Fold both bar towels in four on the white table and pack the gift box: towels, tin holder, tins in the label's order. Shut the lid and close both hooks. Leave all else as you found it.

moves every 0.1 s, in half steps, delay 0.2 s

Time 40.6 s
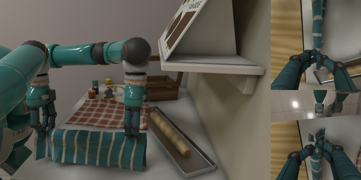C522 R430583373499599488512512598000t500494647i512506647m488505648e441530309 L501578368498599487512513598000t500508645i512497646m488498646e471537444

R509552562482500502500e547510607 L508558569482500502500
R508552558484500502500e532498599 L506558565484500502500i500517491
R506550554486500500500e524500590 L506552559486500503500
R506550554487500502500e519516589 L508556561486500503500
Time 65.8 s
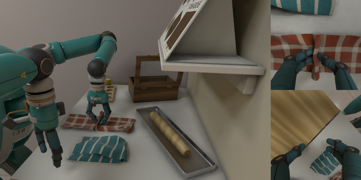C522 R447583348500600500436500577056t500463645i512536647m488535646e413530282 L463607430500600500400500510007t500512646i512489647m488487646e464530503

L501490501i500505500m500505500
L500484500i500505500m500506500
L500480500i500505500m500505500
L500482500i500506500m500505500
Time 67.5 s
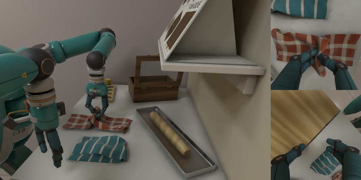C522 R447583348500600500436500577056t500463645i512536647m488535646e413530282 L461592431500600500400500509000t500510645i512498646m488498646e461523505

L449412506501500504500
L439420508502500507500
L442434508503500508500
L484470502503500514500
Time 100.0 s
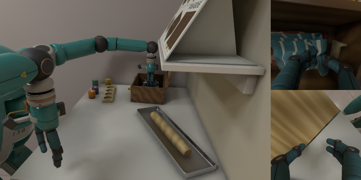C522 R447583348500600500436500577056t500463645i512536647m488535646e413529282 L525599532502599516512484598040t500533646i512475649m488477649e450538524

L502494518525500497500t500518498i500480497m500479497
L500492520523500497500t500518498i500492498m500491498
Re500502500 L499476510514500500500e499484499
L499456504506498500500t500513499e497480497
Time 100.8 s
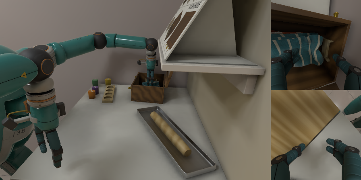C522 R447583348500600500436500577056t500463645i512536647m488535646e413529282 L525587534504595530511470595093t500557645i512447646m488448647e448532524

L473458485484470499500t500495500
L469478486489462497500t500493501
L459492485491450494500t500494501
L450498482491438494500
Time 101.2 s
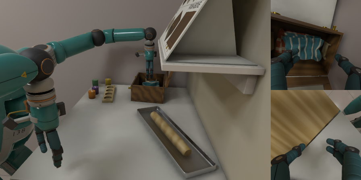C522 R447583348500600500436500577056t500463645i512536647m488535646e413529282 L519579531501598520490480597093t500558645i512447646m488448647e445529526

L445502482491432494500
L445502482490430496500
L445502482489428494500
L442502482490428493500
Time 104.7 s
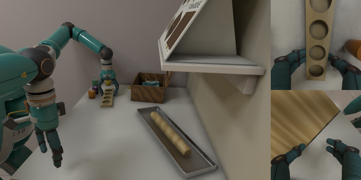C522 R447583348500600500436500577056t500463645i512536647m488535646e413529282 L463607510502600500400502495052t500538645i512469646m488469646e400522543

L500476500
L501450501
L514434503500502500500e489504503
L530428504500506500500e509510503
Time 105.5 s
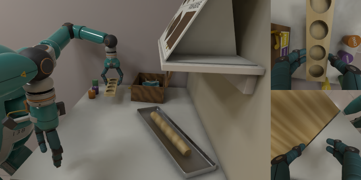C522 R447583348500600500436500577056t500463645i512536647m488535646e413529282 L474588512502600500400502501052t500538645i512469647m488469647e405523543

L599464513500514500500
L602478513501510499500
L602492513501506499500
L599502513501506499500
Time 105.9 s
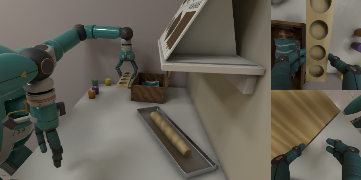C522 R447583348500600500436500577056t500463645i512536647m488535646e413529282 L498579515502600500401502512052t500538645i512469647m488469647e423525539

L596506513
L591504513500504497500
L571504510e556508460
L547502507
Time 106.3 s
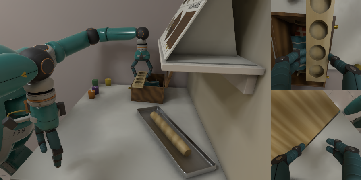C522 R447583348500600500436500577056t500463645i512536647m488535646e413529282 L517580517502600499401502515052t500538645i512469647m488469647e441529530

L526500505501500499500
L513500504
hold
hold
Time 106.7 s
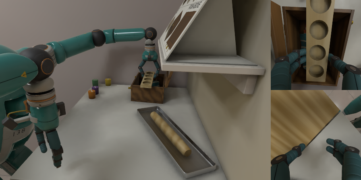C522 R447583348500600500436500577056t500463645i512536647m488535646e413529282 L522581518502600499401502516052t500538645i512469647m488469647e447530525

hold
L503498514499500499500
L506498528
L508498535499500499500
L508498535497500500500
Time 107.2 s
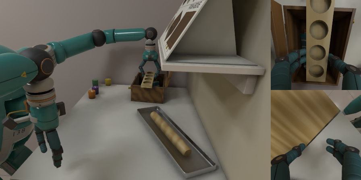C522 R447583348500600500436500577056t500463645i512536647m488535646e413529282 L523580520502600499401503516052t500538645i512469647m488469647e447530525

L508498535
L506498534499500499500
L506498531499500499500
L506496528499498499500
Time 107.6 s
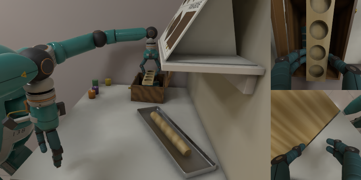C522 R447583348500600500436500577056t500463645i512536647m488535646e413529282 L524580528503600497401503516052t500538645i512469647m488469647e449531523

L503498514504498499500
L500502503511500497500
L499510496514500497500
L498518493516500498500
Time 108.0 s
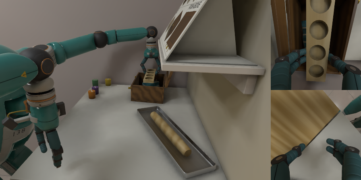C522 R447583348500600500436500577056t500463645i512536647m488535646e413529282 L525580532504600500401504515052t500538645i512469647m488469647e449531523

L497516486
L497508483
L497502486
L498502490
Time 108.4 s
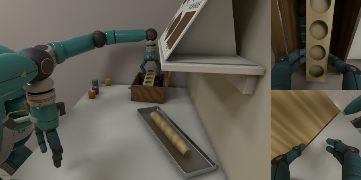C522 R447583348500600500436500577056t500463645i512536647m488535646e413529282 L525583530505600508401503515052t500538645i512469647m488469647e448531525

L500508497497500500500
L500516503494500500500
L500530506490500502500
L502540507484500502500
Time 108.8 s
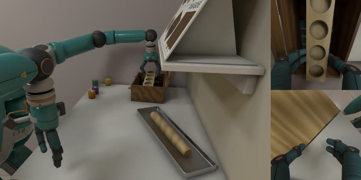C522 R447583348500600500436500577056t500463645i512536647m488535646e413529282 L525584529505600506401504515052t500538645i512469647m488469647e447532525

L501546504483500503500e508514494
L501544504487500502500
L500530503
L499516501
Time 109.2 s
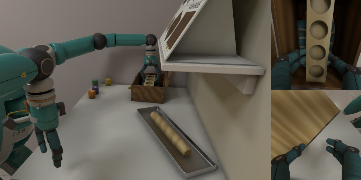C522 R447584348500600500436500577056t500463645i512536647m488535646e413529282 L525593529503600496401504515052t500538645i512469647m488469647e449535525

L500506500499498501500
hold
hold
hold
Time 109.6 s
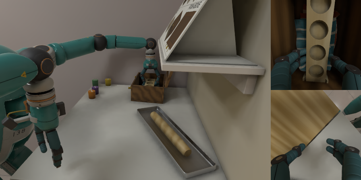C522 R447583348500600500436500577056t500463645i512536647m488535646e413529282 L525596530503600494401504515052t500538645i512469647m488469647e449536525

Lt500488498i500509498m500509498
L500500500t500501500i500501500m500501500
L500498500t500502500i500499500m500499500
L500496500t500503500i500497500m500497500
L500492500t500503500i500496500m500496500
L500482500t500507500i500489500m500488500
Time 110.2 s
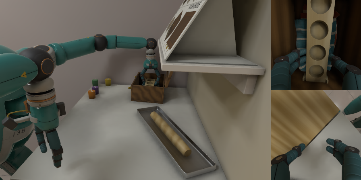C522 R447583348500600500436500577056t500463645i512536647m488535646e413529282 L525596530503600494401503515057t500541645i512467647m488467647e449536525

L501462501i500489500
L497442500t500503500
L477430492501498504500t500499500
L452432484503494508500
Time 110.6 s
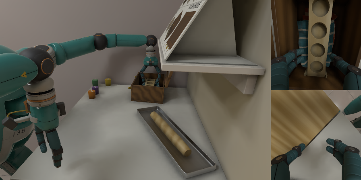C522 R447583348500600500436500577056t500463645i512536647m488535646e413529282 L524586529503600494401503514073t500547645i512457647m488457647e449534524

L422458474504488513500
L396488466504484518500
L384502462505482521500
L382506460505482521500
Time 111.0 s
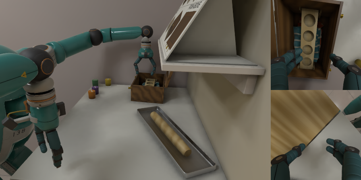C522 R447583348500600500436500577056t500463645i512536647m488535646e413529282 L506579523493600498400493505072t500545645i512456647m488456647e438529532

L381508459503484520500
L382512460500486517500
L382518460500492511500
L384524462499496507500
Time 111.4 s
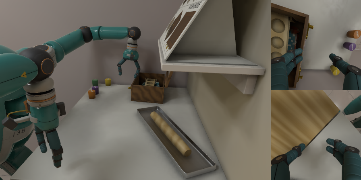C522 R447583348500600500436500577056t500463645i512536647m488535646e413529282 L481581515482598499402482493072t500545645i512456647m488456647e423526539

L384526462499498504500
L384528462e418494515
L386528462
L395528465
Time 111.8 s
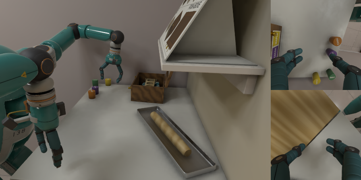C522 R447583348500600500436500577056t500463645i512536647m488535646e413529282 L459586508480598499402480492072t500545645i512456647m488456647e405523543

L419522474
L447512482
L473506490
L487504496
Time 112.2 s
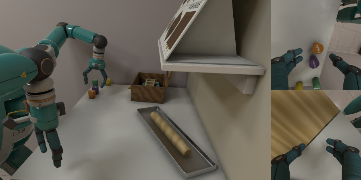C522 R447583348500600500436500577056t500463645i512536647m488535646e413529282 L441590501480598499402480493072t500545645i512456647m488456647e392522543

L496502499
hold
L500500500
hold
L500502500t500496500i500504500m500504500
L500518497t500488500i500512500m500512500
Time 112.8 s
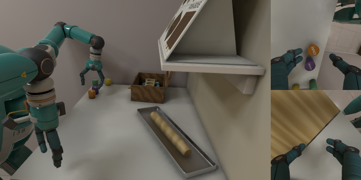C522 R447583348500600500436500577056t500463645i512536647m488535646e413529282 L440591501480598498402480493072t500545645i512456647m488456647e391522543

L500538497t500488500
L500550497t500488500i500512500m500512500
L500550497t500488500i500513500m500512500
L500538500t500488500i500512500m500512500e513506501
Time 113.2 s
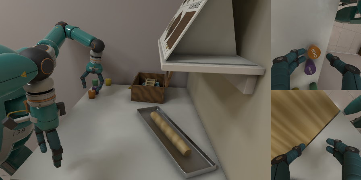C522 R447583348500600500436500577056t500463645i512536647m488535646e413529282 L440599500480598499402480493047t500532646i512468647m488468647e393521543

L500524500t500496499i500504499m500504499
Lt500491497i500506498m500507498
L500504500t500485494i500509496m500511496
Lt500484495i500510497m500513497
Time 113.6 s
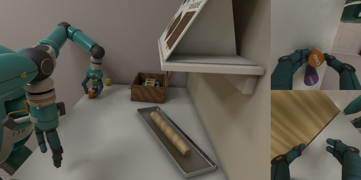C522 R447583348500600500436500577056t500463645i512536647m488535646e413529282 L440603500480598499402480493036t500527645i512475646m488473647e395522543

Lt500484495i500510497m500514496
hold
hold
L500476500
L501448501
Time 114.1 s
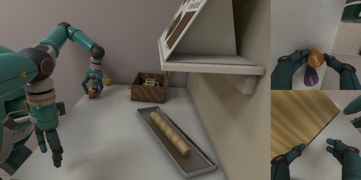C522 R447583348500600500436500577056t500463645i512536647m488535646e413529282 L440603500480598499402480493033t500525645i512477646m488474646e395522543

L513432507500504500500
L531432514500512500500
L560446528500522497500
L585462539500532494500
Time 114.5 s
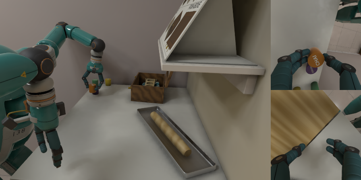C522 R447583348500600500436500577056t500463645i512536647m488535646e413529282 L443590502480598499402480496033t500525645i512477646m488474646e393522543

L598472543501536493500
L600474544503536494500
L601474545503538494500
L601472545501538493500
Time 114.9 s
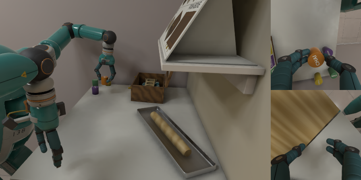C522 R447583348500600500436500577056t500463645i512536647m488535646e413529282 L462583511484599504404484521033t500525645i512477646m488474646e405522543

L601474545503538491500
L601476545503536491500
L601482545501532493500
L598488545501528493500
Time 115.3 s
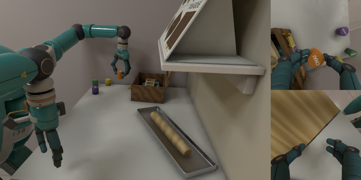C522 R447583348500600500436500577056t500463645i512536647m488535646e413529282 L487577522491599508414488549033t500525645i512477646m488474646e419524540

L597496544503524494500e566506469
L594504544503520494500e570508465
L594504541503516494500e570512460
L592508543501516496500
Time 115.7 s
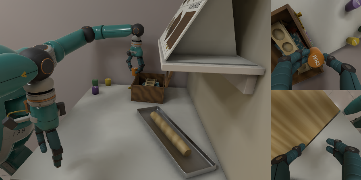C522 R447583348500600500436500577056t500463645i512536647m488535646e413529282 L507576532495599509423490562033t500525645i512477646m488474646e434527534

L587516540501516496500
L575528534503514494500
L547534523
L519536510
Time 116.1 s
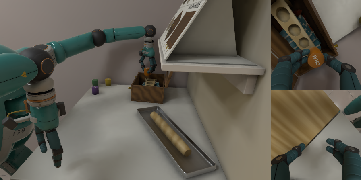C522 R447584348500600500436500577056t500463645i512536647m488535646e413529282 L523580539498600510429492570033t500525645i512477646m488474646e450531522

L503526503
L501514501
hold
L500502500
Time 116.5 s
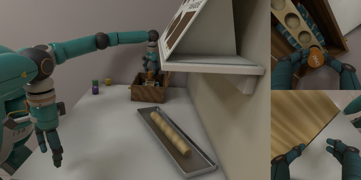C522 R447583348500600500436500577056t500463645i512536647m488535646e413529282 L524585540498599511429491570033t500525645i512477646m488474646e452534521

hold
L500500500
hold
L501506501499500501500
L500510503
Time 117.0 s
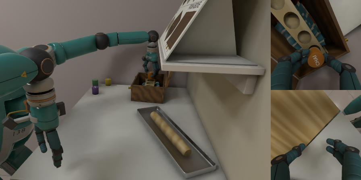C522 R447583348500600500436500577056t500463645i512536647m488535646e413529282 L524585540499599511429491570033t500525645i512477646m488474646e452534521

L497514503497500497500
L496514501497500492500
L493510502
L494506500500500500500
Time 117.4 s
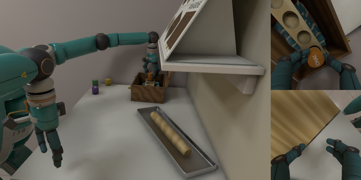C522 R447583348500600500436500577056t500463645i512536647m488535646e413529282 L524588541500600509429493570033t500525645i512477646m488474646e450535523

L500508500502500510500
L506512500502500516500
L507514498503500514500
L504512499502502510500
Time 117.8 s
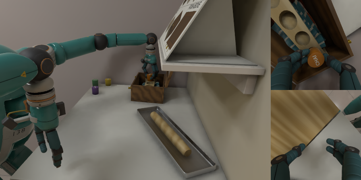C522 R447583348500600500436500577056t500463645i512536647m488535646e413529282 L524590541495599509430490570033t500525645i512477646m488474646e454536520

L501508501
L501506501501500501500
Li500509499m500515496
hold
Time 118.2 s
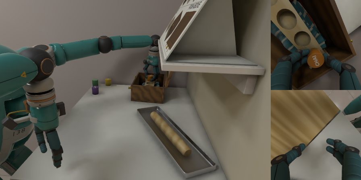C522 R447583348500600500436500577056t500463645i512536647m488535646e413529282 L524591540491599510431487571032t500525644i512477646m488474646e458538515

Lt500488497i500507499m500512497
Lt500496499i500503499m500505499
L500502503t500501500i500499499m500499500
L500500503t500502500i500498499m500498500
L500498503t500503500i500496500m500497500
L500494500t500504500i500496500m500496500
L500486500t500512500i500486500m500489500
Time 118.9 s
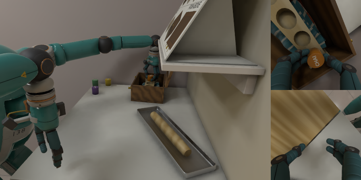C522 R447583348500600500436500577056t500463645i512536647m488535646e413529282 L524591541491599510431486571038t500528645i512474646m488471646e458538515

L499466501500500497500t500516501i500483501m500485500
L494448500500498492500m500488500
L463446503501490496500
L425460508503482503500t500504500m500497500e424464569
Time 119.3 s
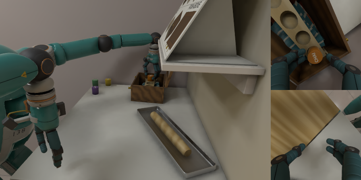C522 R447583348500600500436500577056t500463645i512536647m488535646e413529282 L523583541494599511429489570067t500543646i512458647m488458647e455534517

L398478513504476510500
L387496513504474516500i500499500
L384504513504474518500
L383508514506474517500
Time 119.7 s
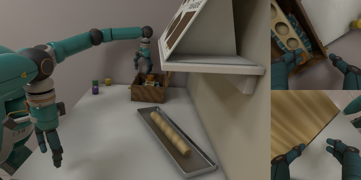C522 R447583348500600500436500577056t500463645i512536647m488535646e413529282 L505579543487598513420482558071t500545646i512457647m488456647e438529531

L383512514504480513500
L383516514500488508500
L383520514499494504500
L386522514
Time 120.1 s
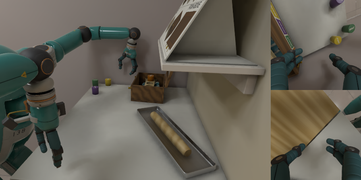C522 R447583348500600500436500577056t500463645i512536647m488535646e413529282 L476582546476596513415473545072t500545646i512457647m488456647e418525540

L386522514e391488514
L384522513e393494507
L388522511
L395522513
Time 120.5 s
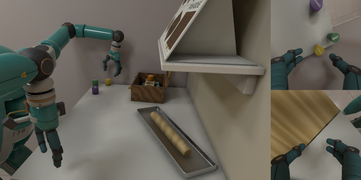C522 R447583348500600500436500577056t500463645i512536647m488535646e413529282 L451587549476596513415473545072t500545646i512457647m488456647e394522544

L420516511
L448510508
L472506503
L487502502
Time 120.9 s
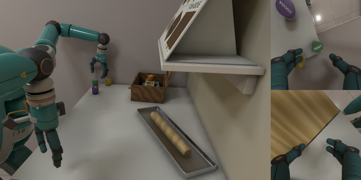C522 R447583348500600500436500577056t500463645i512536647m488535646e413529282 L436590550476596513415473545072t500545646i512457647m488456647e377520541

hold
L499500501
Le500506503
hold
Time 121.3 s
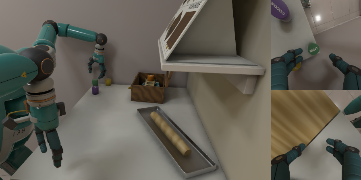C522 R447583348500600500436500577056t500463645i512536647m488535646e413529282 L435590551476596513415473545072t500545646i512457647m488456647e376519540

L501500499
L501502499t500497500i500503500m500503500
L497518497t500488500i500512500m500512500
L491538494
